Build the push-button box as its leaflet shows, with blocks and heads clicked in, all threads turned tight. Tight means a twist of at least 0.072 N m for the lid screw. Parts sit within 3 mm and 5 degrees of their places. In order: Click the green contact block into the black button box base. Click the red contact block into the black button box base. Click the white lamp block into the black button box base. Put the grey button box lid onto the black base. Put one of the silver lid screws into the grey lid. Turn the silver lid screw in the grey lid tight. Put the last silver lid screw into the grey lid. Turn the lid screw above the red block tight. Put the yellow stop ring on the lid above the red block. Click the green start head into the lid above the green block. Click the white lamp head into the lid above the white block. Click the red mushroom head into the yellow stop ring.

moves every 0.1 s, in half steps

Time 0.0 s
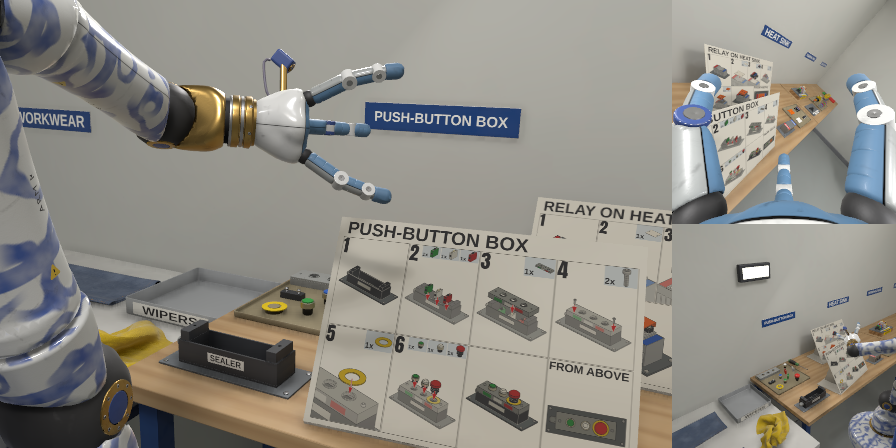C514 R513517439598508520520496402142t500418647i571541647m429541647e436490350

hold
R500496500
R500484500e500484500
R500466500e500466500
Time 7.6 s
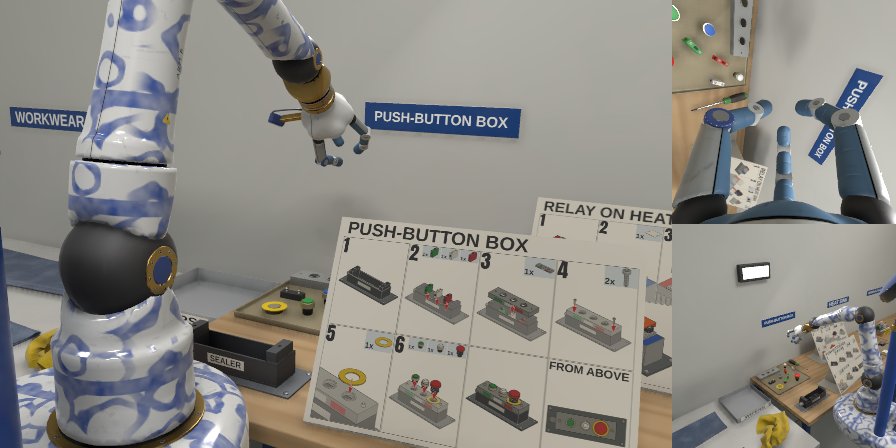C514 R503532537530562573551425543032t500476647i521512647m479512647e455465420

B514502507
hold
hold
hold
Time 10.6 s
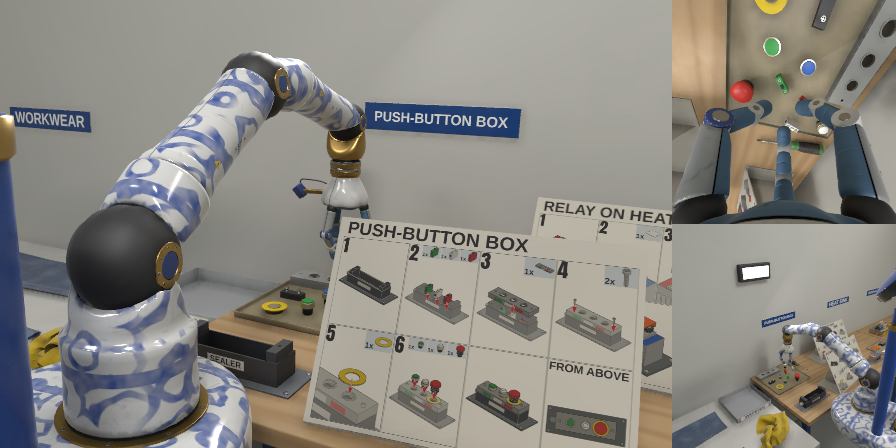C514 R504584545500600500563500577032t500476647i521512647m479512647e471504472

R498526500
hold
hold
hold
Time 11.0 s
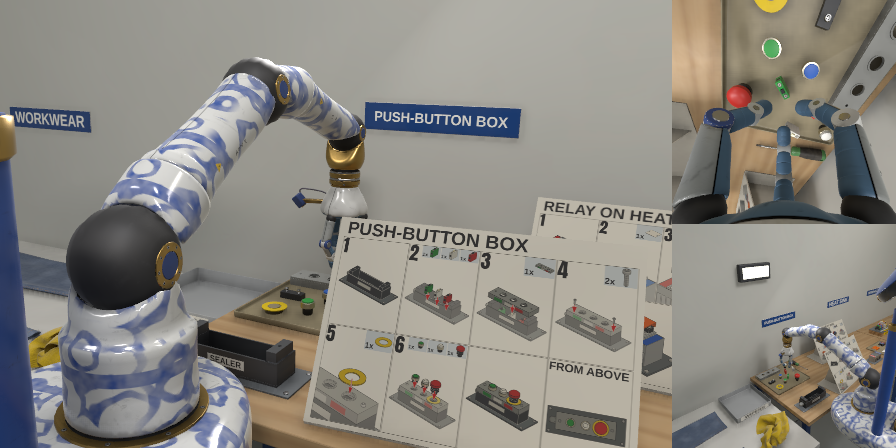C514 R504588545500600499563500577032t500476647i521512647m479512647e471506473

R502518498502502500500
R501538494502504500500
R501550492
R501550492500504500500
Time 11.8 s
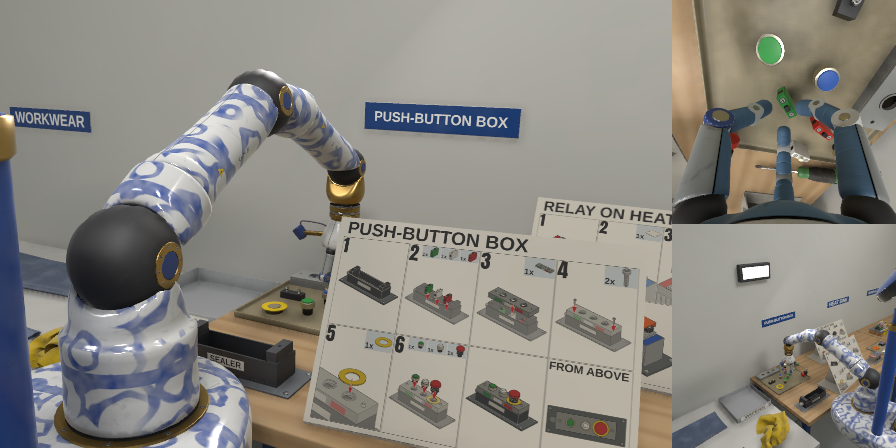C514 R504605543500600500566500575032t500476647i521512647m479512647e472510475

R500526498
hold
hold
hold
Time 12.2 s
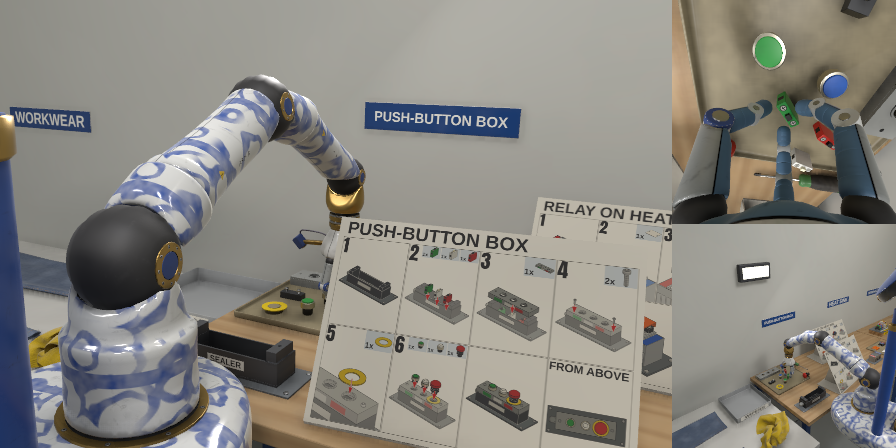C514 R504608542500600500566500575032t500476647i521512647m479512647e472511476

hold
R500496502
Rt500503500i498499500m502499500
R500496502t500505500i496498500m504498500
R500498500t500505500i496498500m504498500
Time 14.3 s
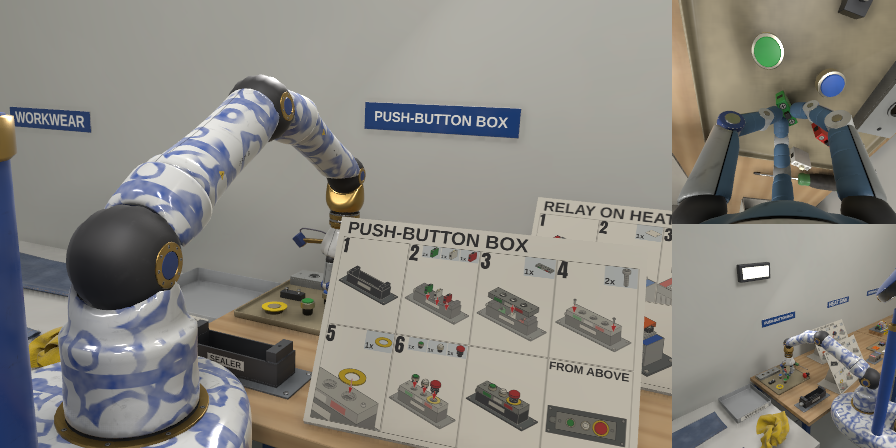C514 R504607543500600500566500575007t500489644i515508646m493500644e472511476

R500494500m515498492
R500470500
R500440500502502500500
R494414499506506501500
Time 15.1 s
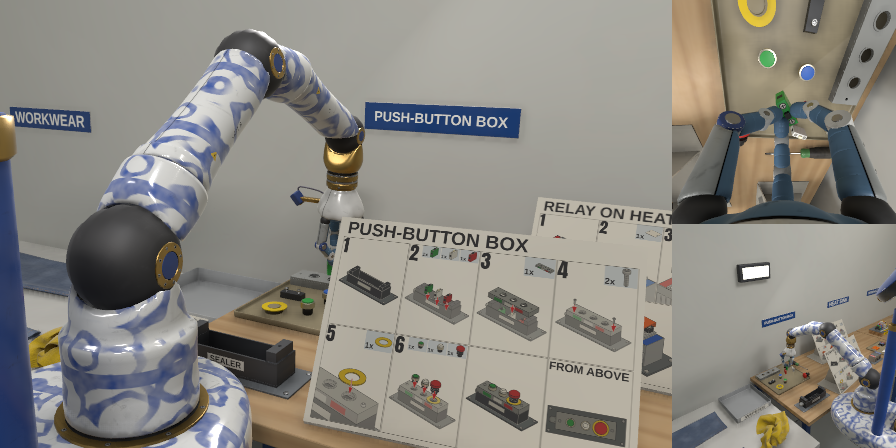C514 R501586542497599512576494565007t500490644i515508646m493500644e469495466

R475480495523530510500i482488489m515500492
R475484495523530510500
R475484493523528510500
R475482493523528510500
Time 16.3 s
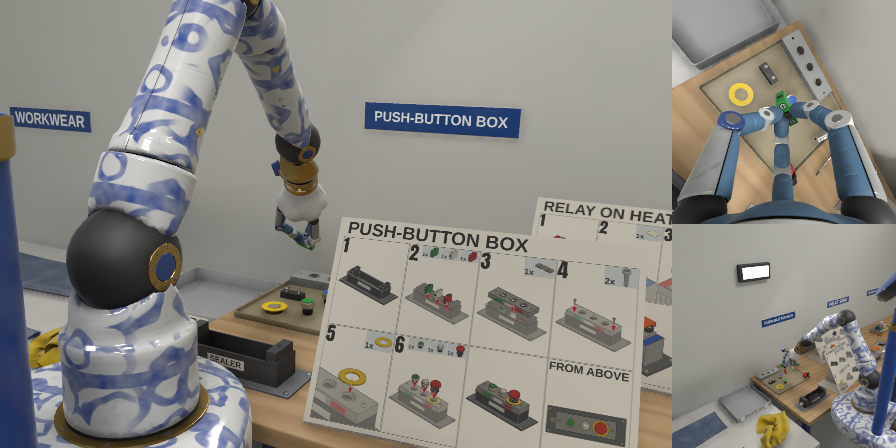C514 R485576540503579562600495501007t500490644i515508646m493500644e466474442

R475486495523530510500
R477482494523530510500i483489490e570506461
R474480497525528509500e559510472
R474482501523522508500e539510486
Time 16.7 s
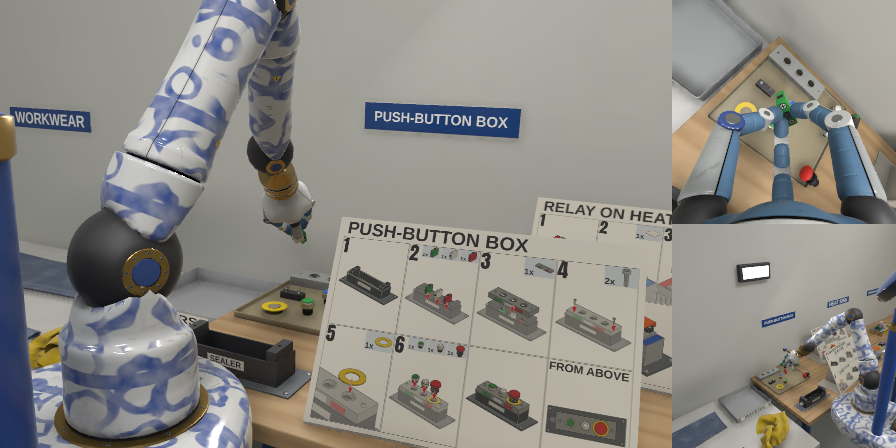C514 R480572539513568572598503479007t500490644i515508646m493500644e478474435

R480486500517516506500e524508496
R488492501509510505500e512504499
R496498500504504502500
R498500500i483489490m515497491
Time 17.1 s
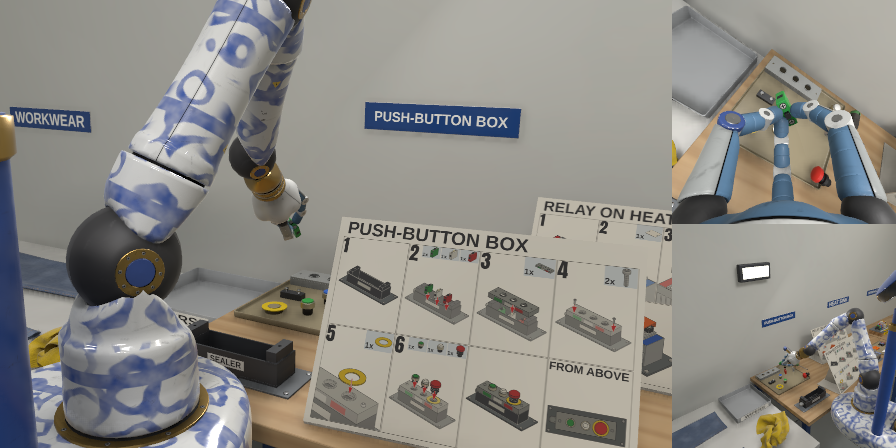C514 R478570539517563576596508472007t500490644i515508646m493500644e481475434

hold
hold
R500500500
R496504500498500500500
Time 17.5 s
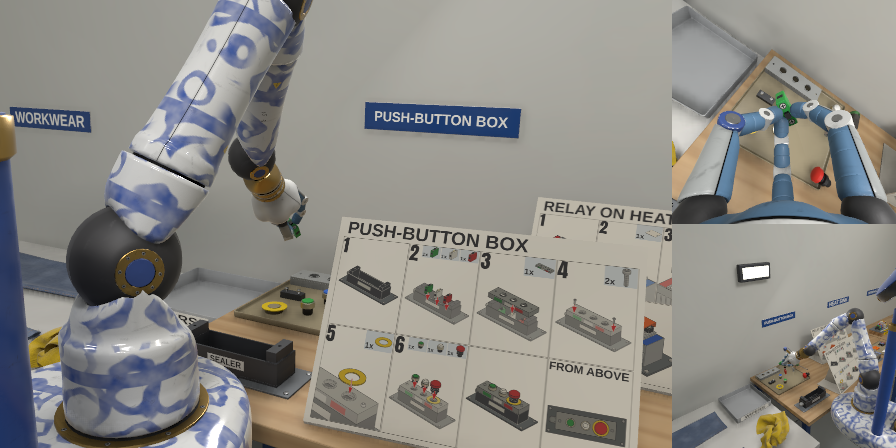C514 R477571539517563576596508472007t500490644i515508646m493500644e481476434

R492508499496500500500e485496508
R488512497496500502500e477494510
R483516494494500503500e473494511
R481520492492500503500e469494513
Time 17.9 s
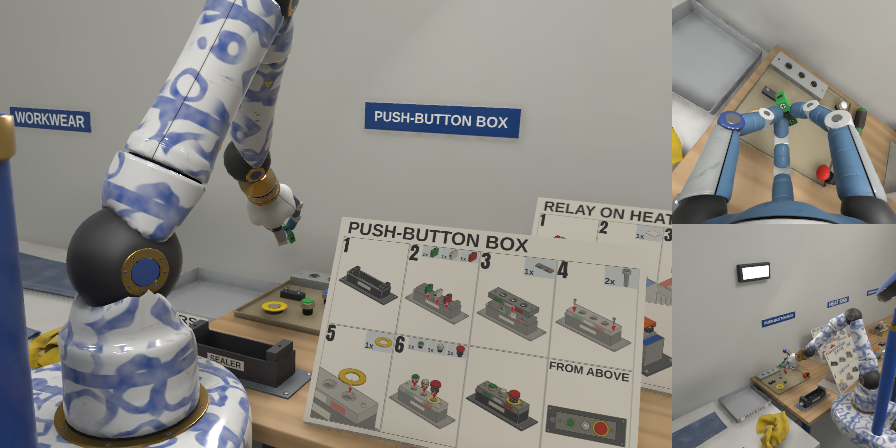C514 R475574538516566574596508472007t500490644i515508646m493500644e477475436

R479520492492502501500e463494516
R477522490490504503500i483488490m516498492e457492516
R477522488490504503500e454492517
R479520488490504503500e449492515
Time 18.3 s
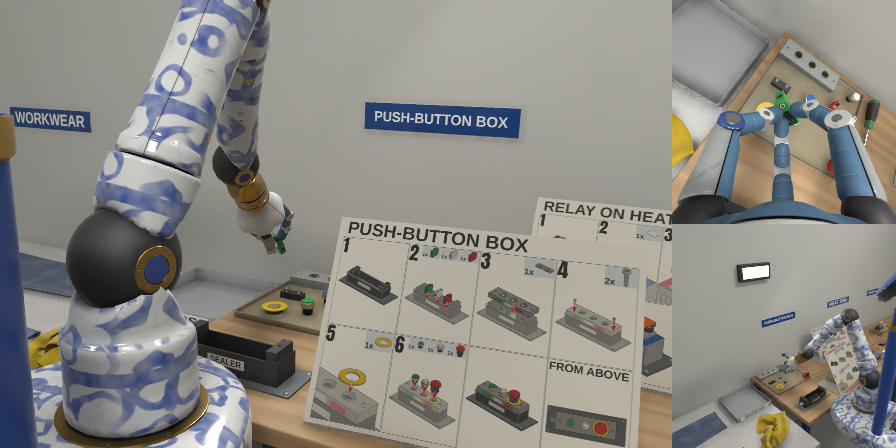C514 R470578536517570569595508469007t500489644i516508646m493500644e469473439

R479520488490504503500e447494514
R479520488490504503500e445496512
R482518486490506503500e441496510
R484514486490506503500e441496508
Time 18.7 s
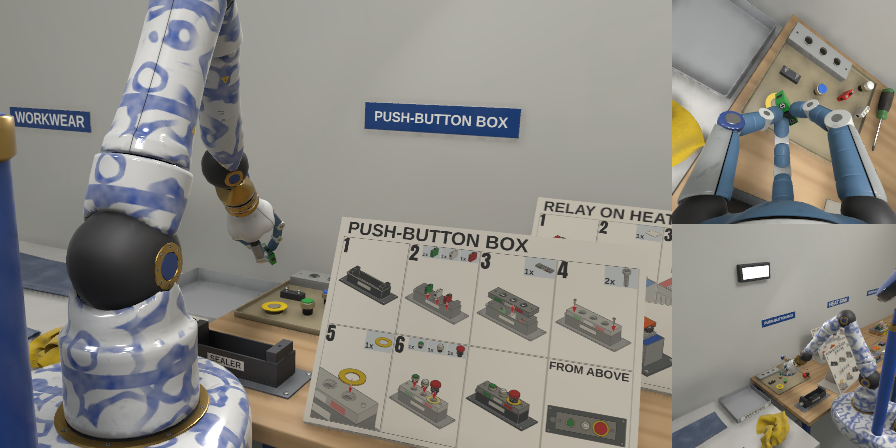C514 R466582533517575564593508465007t500489644i516507646m494500644e458472442

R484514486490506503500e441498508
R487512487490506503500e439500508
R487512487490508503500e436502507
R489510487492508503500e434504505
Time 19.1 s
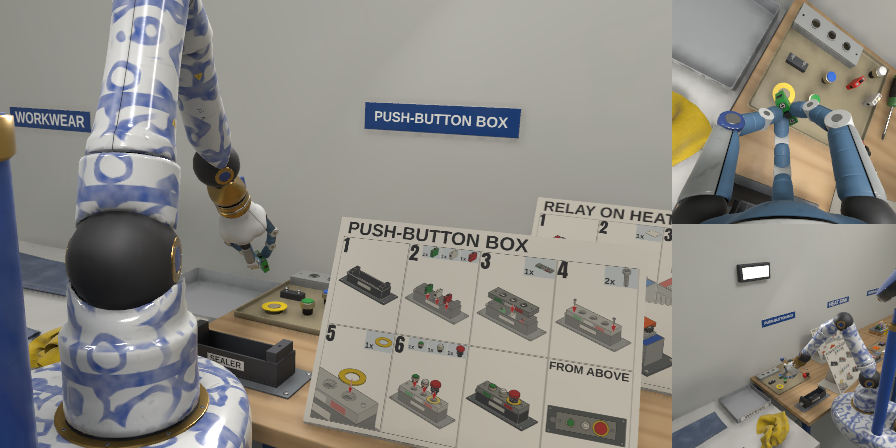C514 R463585531518580558591509460007t500489644i516507646m494500644e446472443

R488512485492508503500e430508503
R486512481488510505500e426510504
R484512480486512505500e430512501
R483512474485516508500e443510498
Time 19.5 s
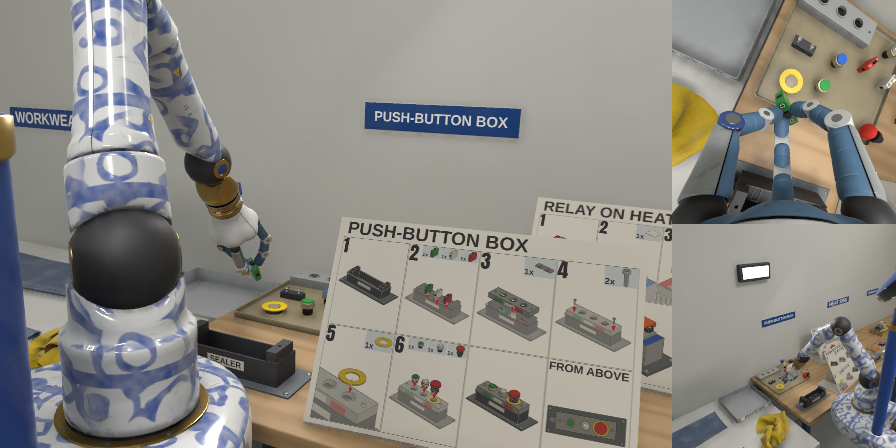C514 R460587527519585550588509453007t500489644i516507646m494500644e432474443

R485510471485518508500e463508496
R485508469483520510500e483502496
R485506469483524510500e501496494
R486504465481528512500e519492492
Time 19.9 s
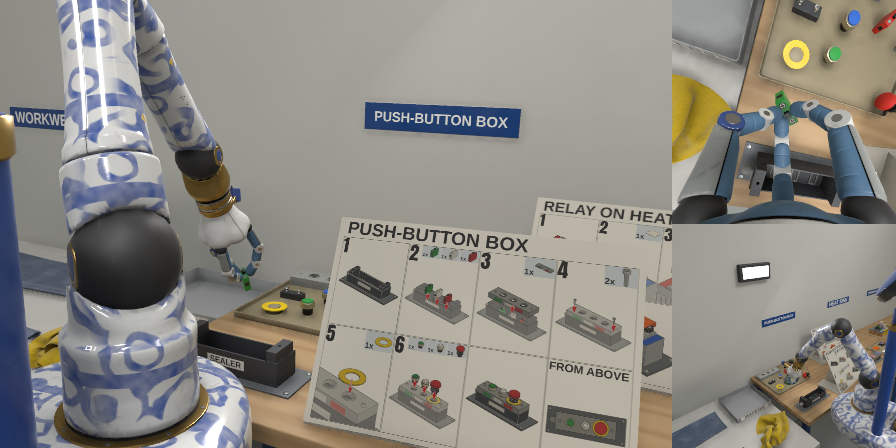C514 R457589520519591537579508439007t500489644i516507646m494500644e428474442

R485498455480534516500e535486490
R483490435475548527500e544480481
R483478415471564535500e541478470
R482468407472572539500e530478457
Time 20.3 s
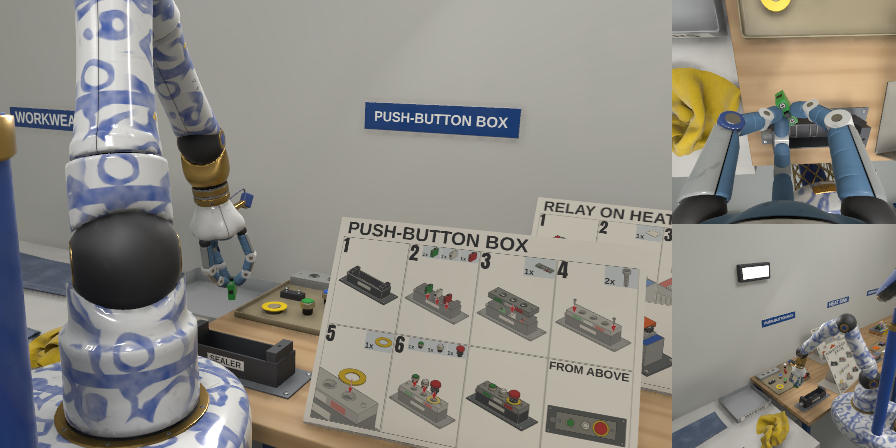C514 R453586504510599514549508413007t500489644i516507646m494500644e436470438

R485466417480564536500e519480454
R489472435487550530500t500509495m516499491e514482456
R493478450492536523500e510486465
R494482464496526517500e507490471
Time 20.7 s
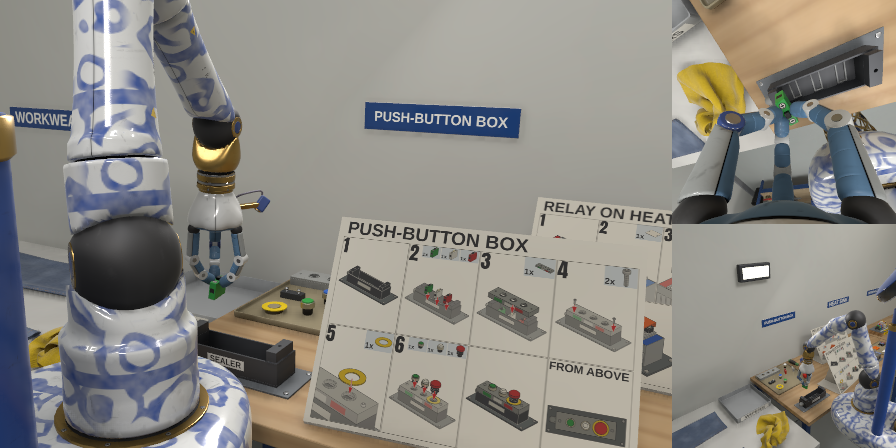C514 R451581491493600505516506402007t500490644i516507647m494500644e439466428

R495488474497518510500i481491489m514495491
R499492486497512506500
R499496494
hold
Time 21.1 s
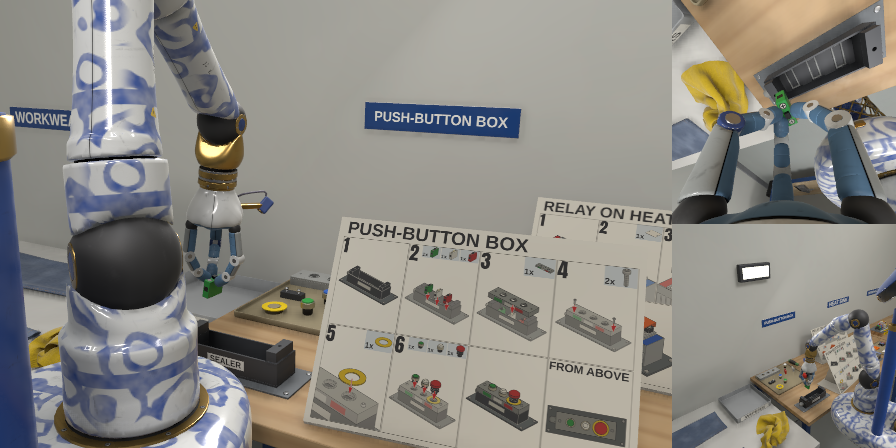C514 R450579489490599504509505401007t500490644i515508646m493500644e440465425

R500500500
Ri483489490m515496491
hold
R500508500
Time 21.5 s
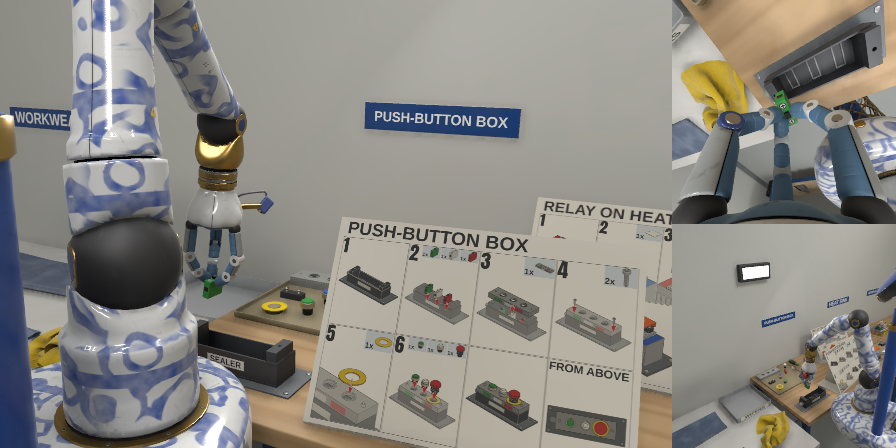C514 R450580489490599504509505401007t500489644i515508646m493500644e440465425

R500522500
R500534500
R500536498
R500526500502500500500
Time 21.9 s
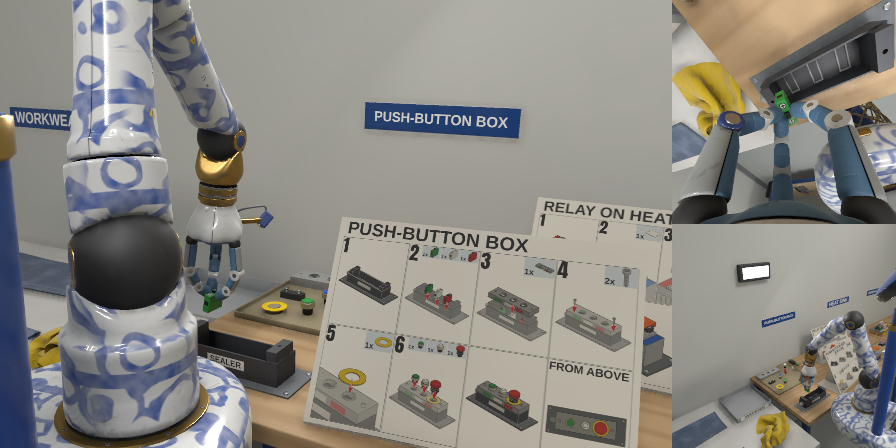C514 R450586488490599504509505401007t500489644i515508646m493500644e438467430

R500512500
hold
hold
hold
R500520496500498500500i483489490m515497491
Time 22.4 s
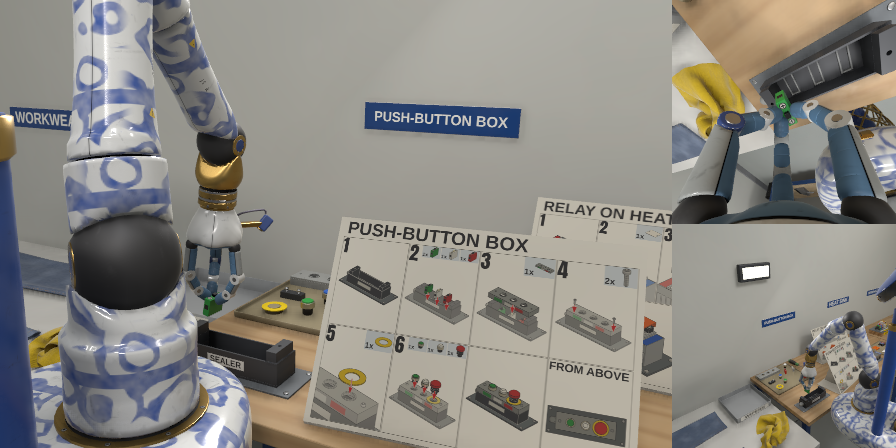C514 R450587488490599505509506401007t500489644i515508646m493500644e438467431

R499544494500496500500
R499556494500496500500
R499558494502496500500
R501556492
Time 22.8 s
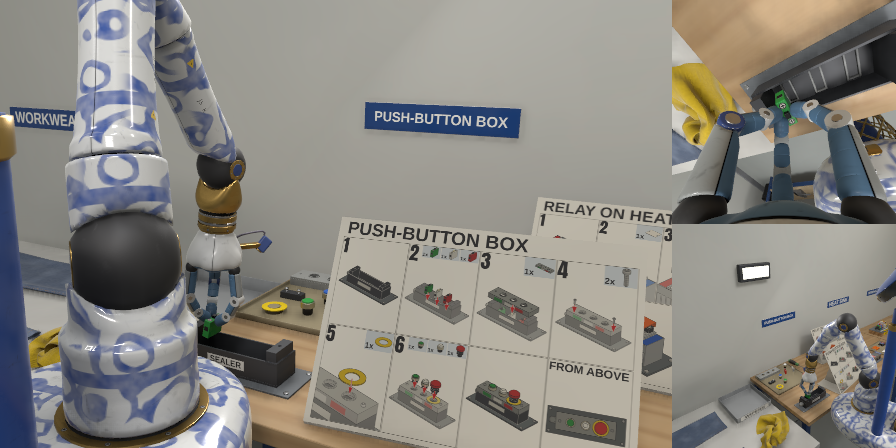C514 R450598487490599505512506401007t500489644i515508646m493500644e437471439

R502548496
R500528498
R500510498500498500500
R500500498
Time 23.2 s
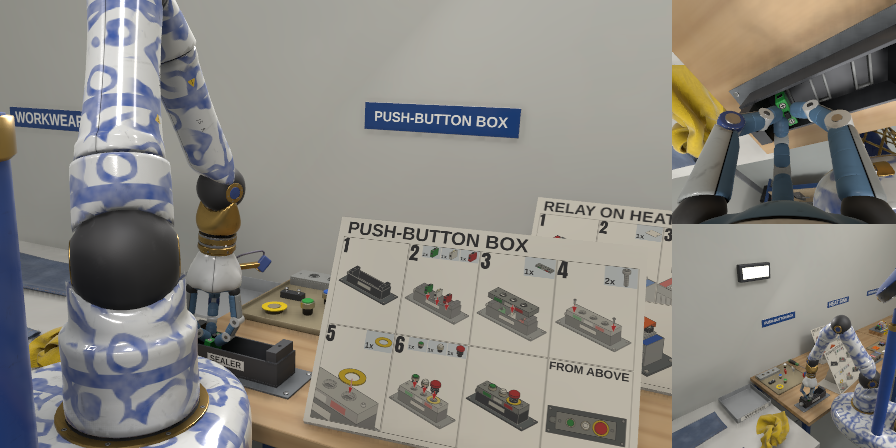C514 R450604487490599505512506401007t500489644i515508646m493500644e437473444

hold
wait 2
R500502500500502500500
R500506502
R500510502i484488490m515498491
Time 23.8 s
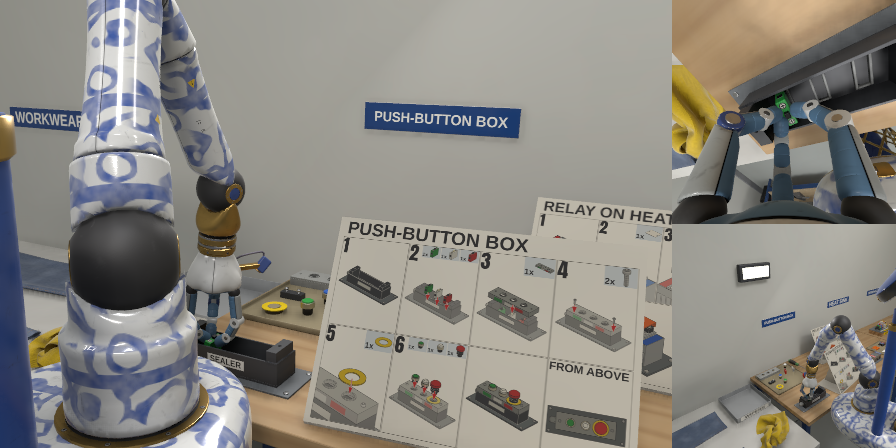C514 R450605487490599505512506401007t500489644i515508646m493500644e437474445

R500510500
R500508498
R502508498
hold
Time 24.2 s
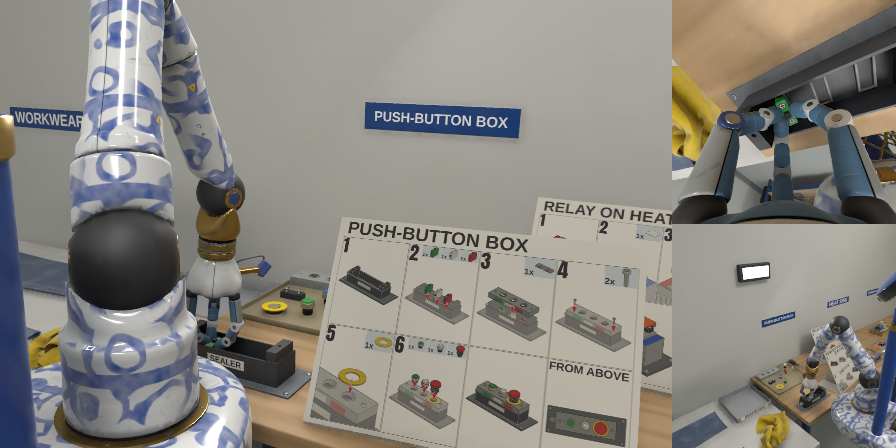C514 R450607487490599505512506401007t500490644i516507646m494500644e437475446

hold
hold
hold
R502502500t500507497i487491493m511497494
R502500500t500502499i496497498m504500498
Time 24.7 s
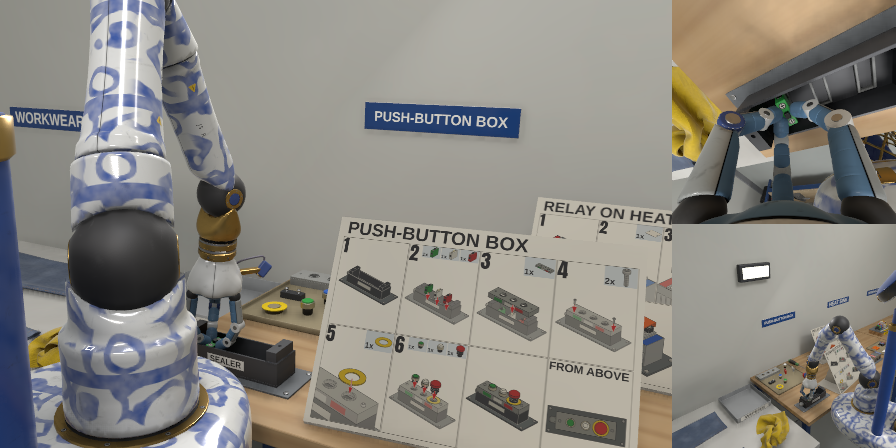C514 R450607487490599505512507401007t500489644i516507646m493500644e437475446

Rt500499500i501500500m499500500
Rt500499500i501500500m499501500
Rt500498500i501501500m499501500
hold
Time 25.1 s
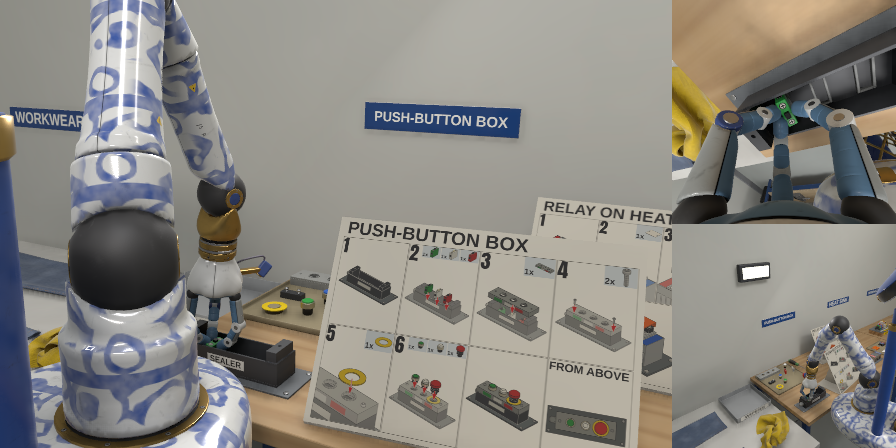C514 R450607487490599505512506401011t500487645i518508647m492500644e437475446

Rt500498500i501501500m499502500
R500500500t500497500i502501500m497503500
hold
Rt500498500i500500499
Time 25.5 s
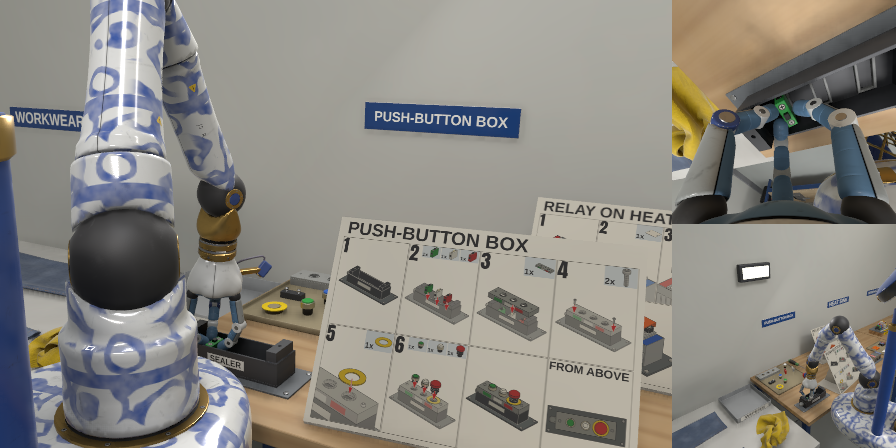C514 R450607487490599505512506401016t500484644i519509647m489502644e437475446

Rt500497500m496504501
Rt500493501i500501500m490509502
Rt500493502m489512503
Rt500496501m488513503
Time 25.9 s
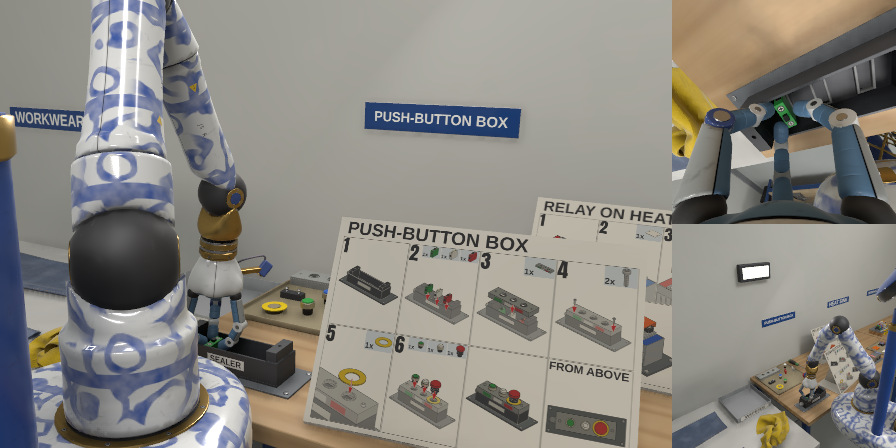C514 R451606487490599505512506401022t500479645i519510646m486504643e437475446

R498500498t500498501i501501500m488514504
R498494498t500498502m488515505
R498488496m491511505
R498484496500502496500t500503499i493497497m501502501
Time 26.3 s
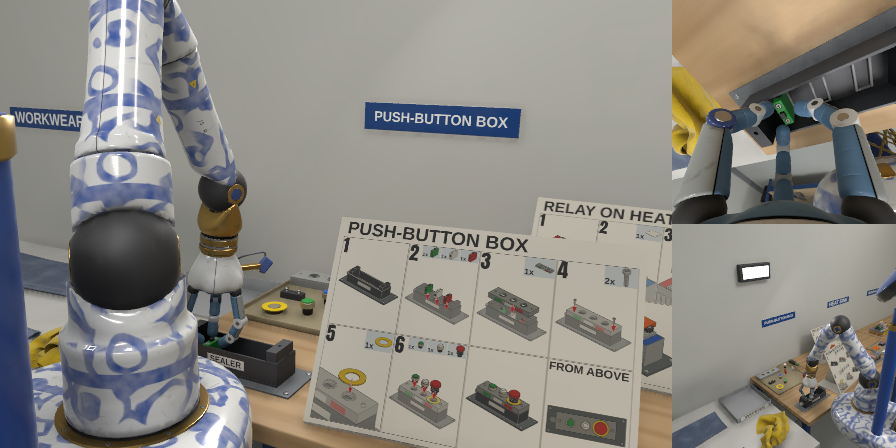C514 R451605487490599505511506401027t500478647i519510646m482509645e437474445

R498480498497504492500t500509496i486493494m511495496
R496480500493506487500t500499500i501501501m499502502
R498484504490508483500
R499490506
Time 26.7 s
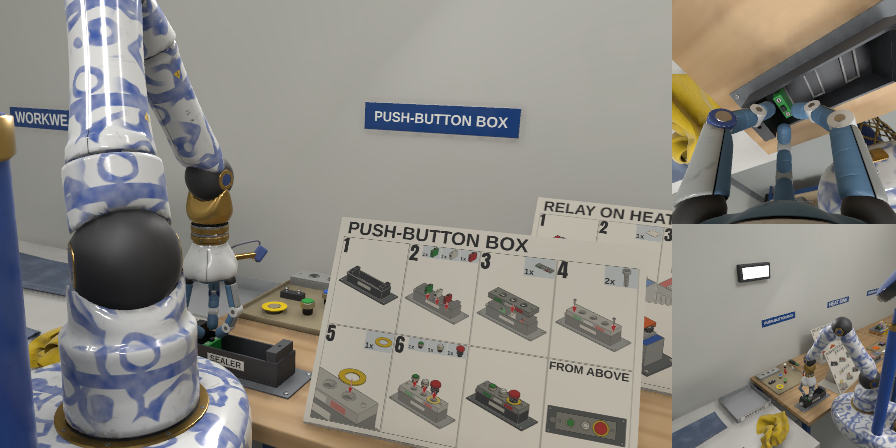C514 R450601487500600501507501400025t500479646i517510646m482510646e431473442

R500496502497502494500
hold
hold
Rt500503500i498499500m503498500
